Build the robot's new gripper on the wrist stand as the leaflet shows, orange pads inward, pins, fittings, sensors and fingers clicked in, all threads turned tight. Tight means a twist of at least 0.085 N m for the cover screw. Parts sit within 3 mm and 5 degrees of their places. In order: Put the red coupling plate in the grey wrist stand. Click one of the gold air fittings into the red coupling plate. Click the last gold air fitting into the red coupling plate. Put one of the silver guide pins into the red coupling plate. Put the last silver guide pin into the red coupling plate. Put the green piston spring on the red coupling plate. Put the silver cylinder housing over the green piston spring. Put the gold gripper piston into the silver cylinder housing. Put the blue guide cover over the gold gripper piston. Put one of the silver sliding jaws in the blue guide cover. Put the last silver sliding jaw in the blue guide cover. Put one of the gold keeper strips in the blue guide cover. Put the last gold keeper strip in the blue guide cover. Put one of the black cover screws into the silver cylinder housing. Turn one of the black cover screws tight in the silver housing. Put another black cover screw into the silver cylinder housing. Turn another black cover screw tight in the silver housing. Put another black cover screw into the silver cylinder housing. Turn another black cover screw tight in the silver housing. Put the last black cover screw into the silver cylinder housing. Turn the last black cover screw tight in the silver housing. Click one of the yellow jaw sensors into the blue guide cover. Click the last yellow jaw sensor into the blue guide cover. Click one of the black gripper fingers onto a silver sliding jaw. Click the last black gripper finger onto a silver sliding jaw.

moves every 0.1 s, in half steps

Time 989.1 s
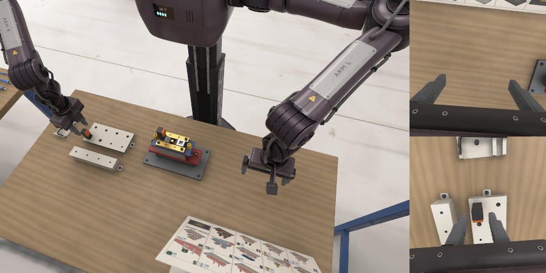C560 R377697371500600500531500595037e356586430 L541675312500600500405500531110e592577357

R502542501
R502546501
R499538502
R499528502e503522493
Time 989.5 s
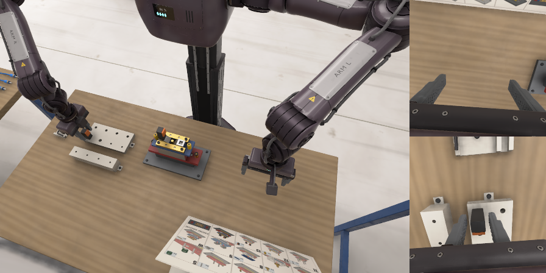C560 R377706370500600500531500595037e357590426 L541676312500600500405500531110e592577357

R501514503
hold
hold
R501498503500500500463
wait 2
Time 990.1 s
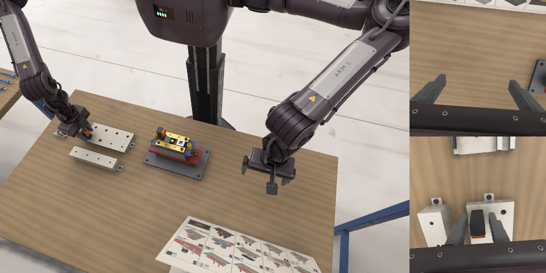C560 R377707370500600500531500595037e357592426 L541675312500600500405500531110e592577357

hold
hold
hold
hold
hold
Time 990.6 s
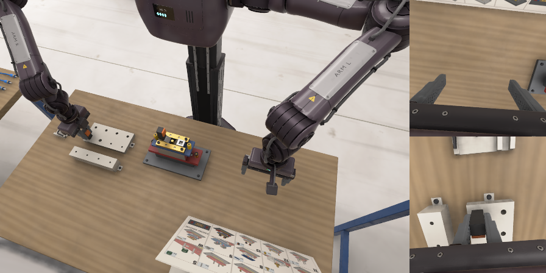C560 R377707370500600500531500595021e357592426 L541675312500600500405500531110e592577357

R499480502
R499460502
R504444501500498500500
R511434500500492500500
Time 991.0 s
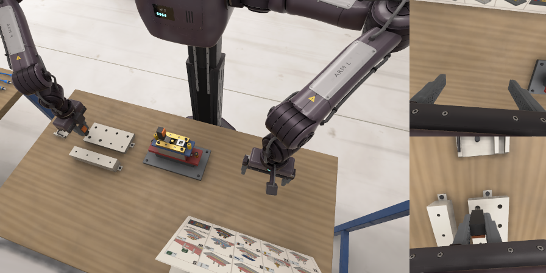C560 R378698370500600500530500595021e356589429 L541675312500600500405500531110e592577357

R527422496500476500500
R545416490500460500500
R560420485500446500500e507468471
R569428482500436500500
